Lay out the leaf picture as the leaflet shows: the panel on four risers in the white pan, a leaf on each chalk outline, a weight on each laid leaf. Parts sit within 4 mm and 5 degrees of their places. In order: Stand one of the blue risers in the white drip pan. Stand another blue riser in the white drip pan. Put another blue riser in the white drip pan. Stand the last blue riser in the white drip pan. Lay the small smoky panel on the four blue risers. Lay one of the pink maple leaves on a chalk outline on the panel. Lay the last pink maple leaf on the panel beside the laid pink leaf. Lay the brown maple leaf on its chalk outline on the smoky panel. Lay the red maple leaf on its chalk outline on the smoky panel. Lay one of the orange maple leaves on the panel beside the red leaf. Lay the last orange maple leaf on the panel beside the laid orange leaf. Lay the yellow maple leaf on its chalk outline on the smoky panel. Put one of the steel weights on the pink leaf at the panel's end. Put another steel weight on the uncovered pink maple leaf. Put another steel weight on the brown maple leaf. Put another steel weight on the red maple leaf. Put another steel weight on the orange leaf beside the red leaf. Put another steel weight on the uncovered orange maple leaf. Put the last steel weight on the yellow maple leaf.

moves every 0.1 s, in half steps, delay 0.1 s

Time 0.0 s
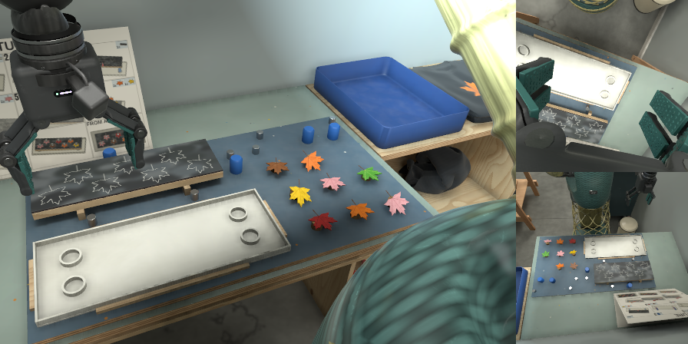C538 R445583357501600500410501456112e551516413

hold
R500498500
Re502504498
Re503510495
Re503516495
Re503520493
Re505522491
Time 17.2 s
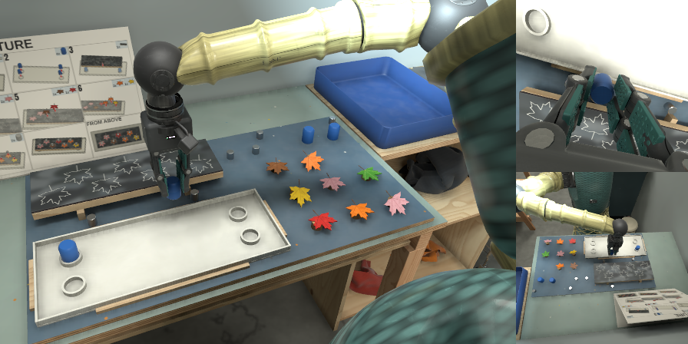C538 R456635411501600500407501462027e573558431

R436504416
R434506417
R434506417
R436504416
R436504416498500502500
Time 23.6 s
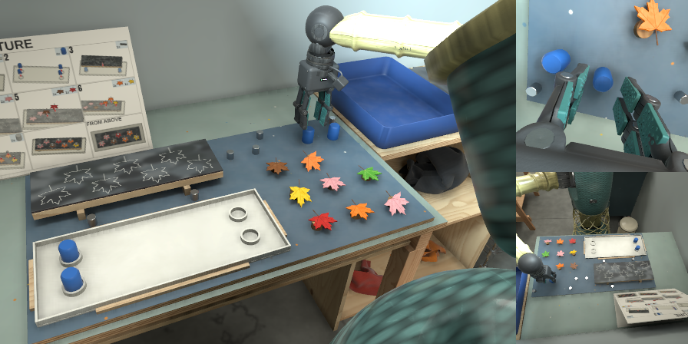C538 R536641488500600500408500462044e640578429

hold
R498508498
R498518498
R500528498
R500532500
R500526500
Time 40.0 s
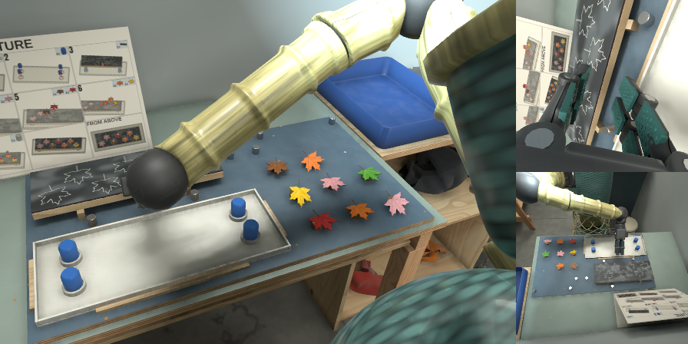C538 R444636414471560574521580444040e556548422

R475518512510494503500
R491512507504498501500
R498506502
hold
hold
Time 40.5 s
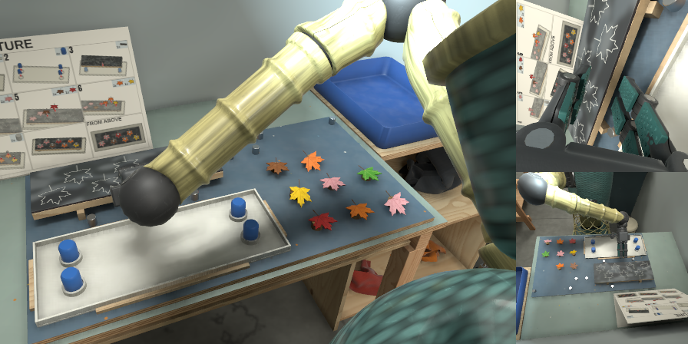C538 R441639416468556576522583448040e553550422

hold
hold
R497510507502500500500e497514507
R494522515502500502500
R489536524502500502500
R486540528507502503500
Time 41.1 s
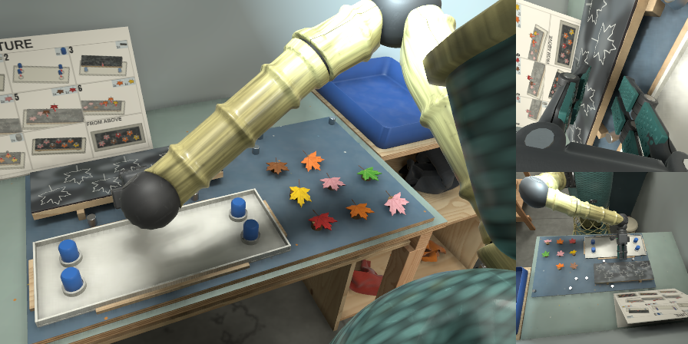C538 R440644419468555577521584449040e552553423

R488532526515502506500
R489522522521500509500e472520500
R492510517521498509500e476516499
R496502515519500507500e479508497
R497498507515500506500
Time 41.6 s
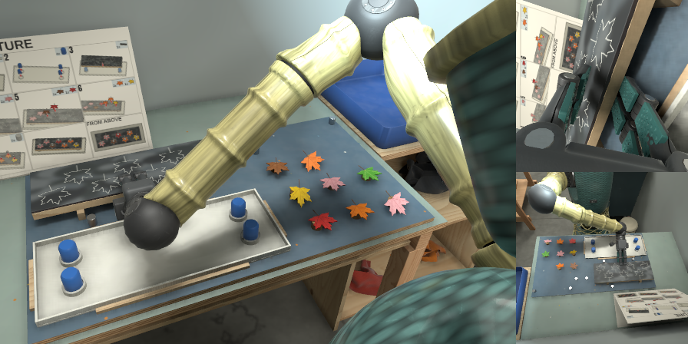C538 R437649425465539585515592464040e545558423

R500494498515500506500
R503486493519500507500
R503482492521500509500
R501486494519500507500
R501490496515500506500
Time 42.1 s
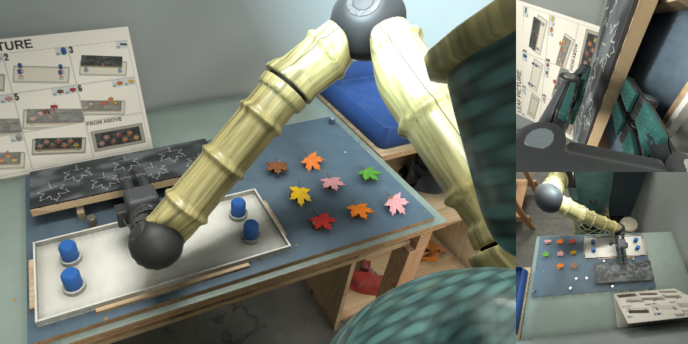C538 R438646424463521590508598480040e539557420

hold
hold
hold
R500498500502500500469
Re502504502
hold
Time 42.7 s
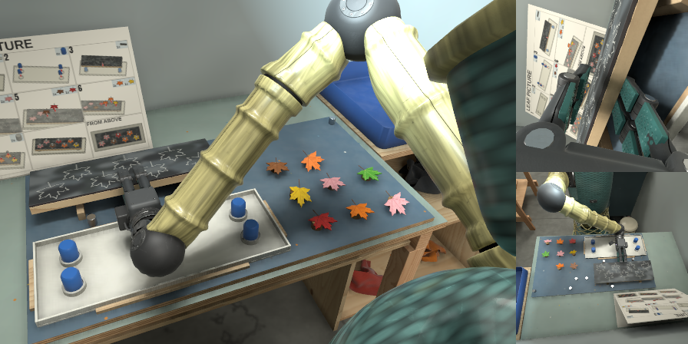C538 R438645423462517591506599484028e538557419

hold
hold
hold
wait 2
R502488498
R503474493
